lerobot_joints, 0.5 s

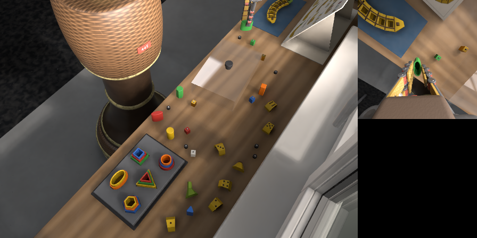R joints -61 37 41 81 0 21 10, 302 487 833, 0 0 -100, 77 -64 0, 23. Torso joints 372. Base. Camera 859 -409 1684, -39 34 -85, 68 74 -2
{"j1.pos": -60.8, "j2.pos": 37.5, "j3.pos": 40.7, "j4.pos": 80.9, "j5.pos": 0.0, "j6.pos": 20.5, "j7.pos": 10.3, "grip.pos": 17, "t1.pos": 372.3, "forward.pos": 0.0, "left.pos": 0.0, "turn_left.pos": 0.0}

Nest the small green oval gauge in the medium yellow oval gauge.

{"j1.pos": -54.6, "j2.pos": 25.3, "j3.pos": 43.2, "j4.pos": 92.4, "j5.pos": -0.1, "j6.pos": 18.9, "j7.pos": 16.6, "grip.pos": 0, "t1.pos": 372.3, "forward.pos": 0.0, "left.pos": 0.0, "turn_left.pos": 0.0}
